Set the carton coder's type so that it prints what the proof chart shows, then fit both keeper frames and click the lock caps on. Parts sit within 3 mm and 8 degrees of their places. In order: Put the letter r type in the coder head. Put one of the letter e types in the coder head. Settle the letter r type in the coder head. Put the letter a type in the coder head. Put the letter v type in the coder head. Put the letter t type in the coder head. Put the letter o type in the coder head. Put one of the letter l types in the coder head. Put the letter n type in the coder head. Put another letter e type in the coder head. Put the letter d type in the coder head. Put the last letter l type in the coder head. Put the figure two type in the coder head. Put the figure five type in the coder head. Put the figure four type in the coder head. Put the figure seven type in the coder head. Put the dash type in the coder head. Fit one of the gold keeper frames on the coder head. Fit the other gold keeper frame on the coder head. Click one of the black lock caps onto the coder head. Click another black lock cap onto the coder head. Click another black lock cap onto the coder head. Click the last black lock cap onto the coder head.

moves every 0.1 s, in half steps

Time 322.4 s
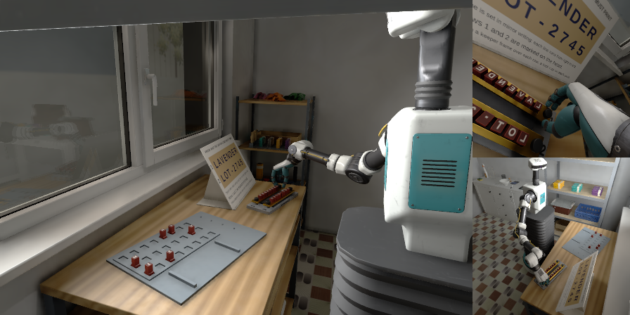C515 R558630603500600500420500559027t515526625i524568626m506568626r490540566l478539559e621583522

R502500498
hold
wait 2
Rt500507500i500494500m501494500
hold
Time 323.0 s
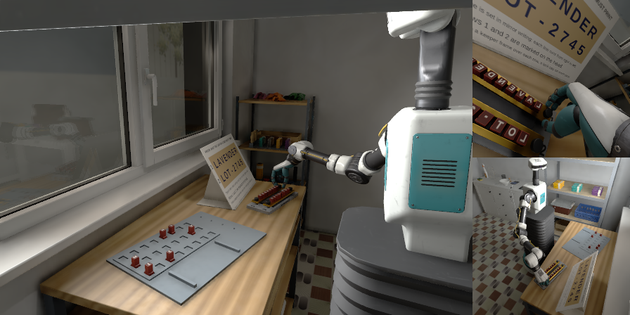C515 R558630603500600500420500559025t515527625i524567626m506567626r490540566l478539559e621583522

Ri500494500m500494500
Rt500506500i499493500m500494500
Rt500501500i499495500m500494500
Rt500503499i499497499m500498499
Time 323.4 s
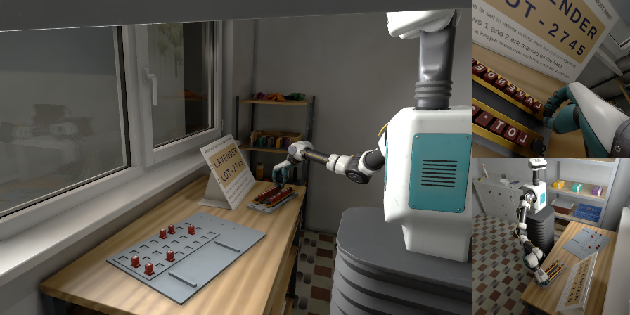C515 R558630603500600500420500559014t515531625i524560627m507561627r490540566l478539559e621583522

Rt501507497i499496498m500497498r500500499l500500499
Rt501511497i499495498r500500497l501500497
Rt501510497
Rt501509498r500500497
Rm499496498r500500497l500500498
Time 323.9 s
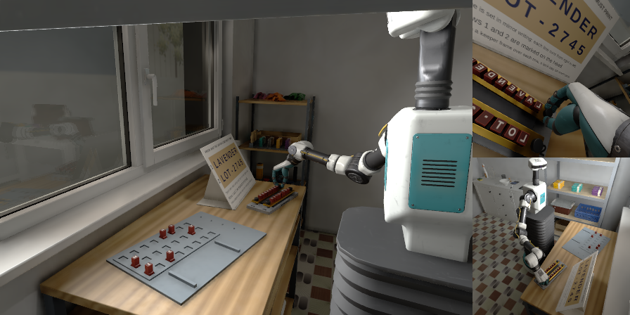C515 R558630603500600500420500559013t515533625i524561626m507561626r490540562l479539556e621583522

Rt501508498l500500498
R501492496r500500497l500500498
Rl500501498
R502490498
Rr500501498l500501498
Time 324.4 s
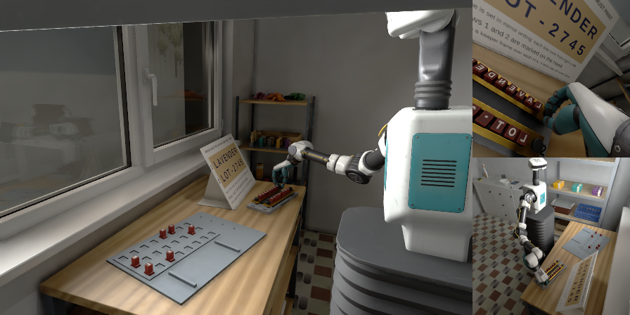C515 R558630603500600500420500559013t515533625i524561626m506561625r490540560l479540554e621583522

hold
R501490496
Rr500501499
hold
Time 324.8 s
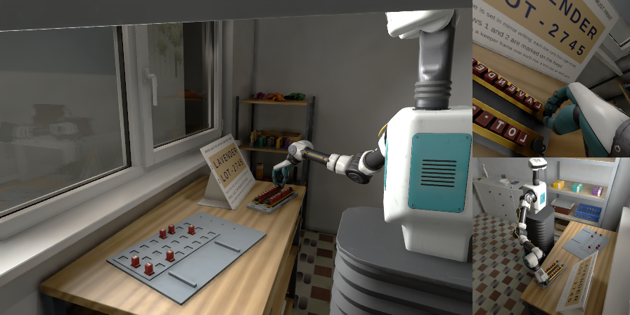C515 R558629603500600500420500559013t515533625i524561626m506561625r490541558l478541552e622583522

hold
Rt500504499i500497499m500498499
R502490498t500501500i500499500m500500501r500499500
R502488498t500498500i500502500m500502500
R501486496t500496500i499504500m500504500
R501480496t500490499i500511499m500510499r500500502l500500502
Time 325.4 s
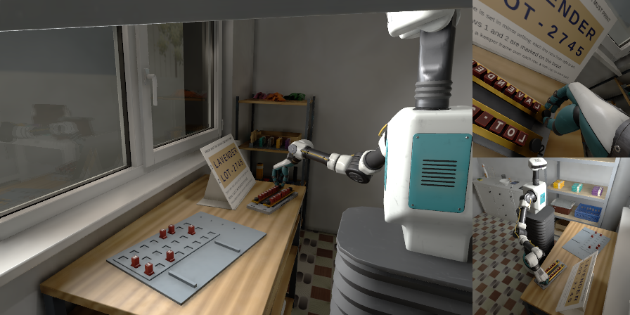C515 R558628603500600500420500559016t515531625i524563626m506562626r491540558l478541552e622583522

R501470496t500487500i500514500m500513500r500500502
R503446490i500510500r499501505l500499505
R505426477i500505500r500500504
R511420452500502500500l500500503
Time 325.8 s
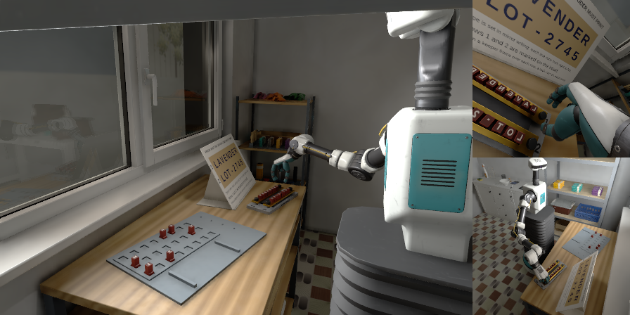C515 R558620602500600500420500560041t515519625i524575626m506575626r490541562l478540557e626580524

R514428429r500500502l500500502
R513446423r500500502
R511462436i500499500
R508478456r500500502
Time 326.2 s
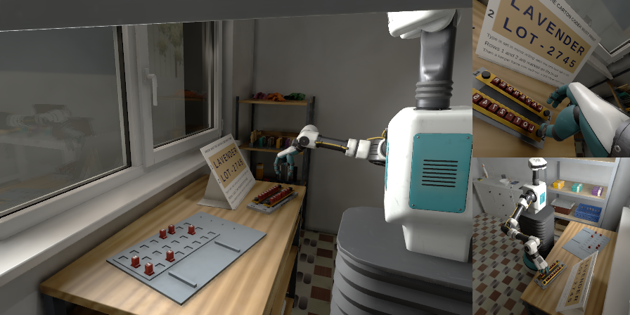C515 R560610590500600501420500560042t515518625i524576626m506575626r490540565l478540558e644567526

R504484471l501499501
R502490484
hold
hold
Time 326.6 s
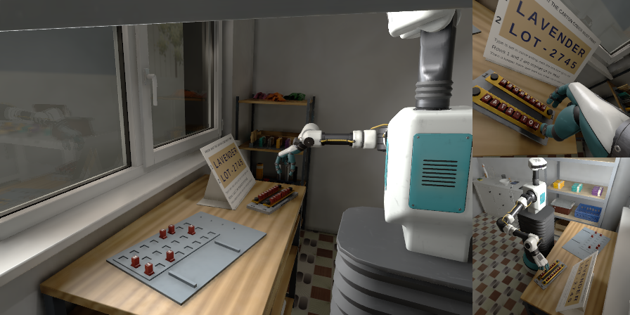C515 R560608586500600500420500560042t515518625i524575626m506575626r490540566l479539559e648556528

hold
R501496496
hold
hold
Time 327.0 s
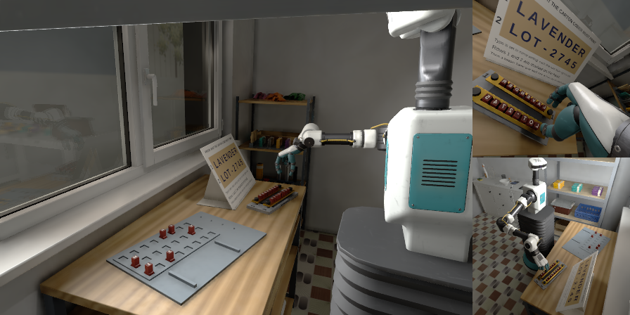C515 R561608586500600500420500560042t515518625i524575626m506575626r490540566l479539559e649556528

hold
hold
hold
hold
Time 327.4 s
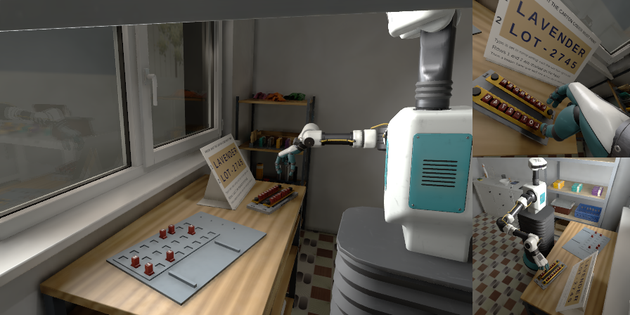C515 R561608586500600500420500560042t515518625i524575626m506575626r490540566l479539559e649556528

hold
hold
hold
hold
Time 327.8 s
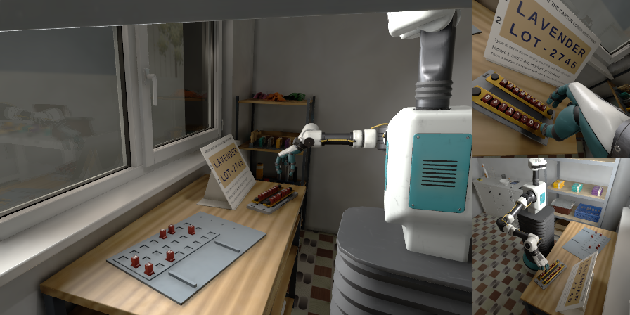C515 R561608586500600500420500560042t515518625i524575626m506575626r490540566l479539559e649556528

done
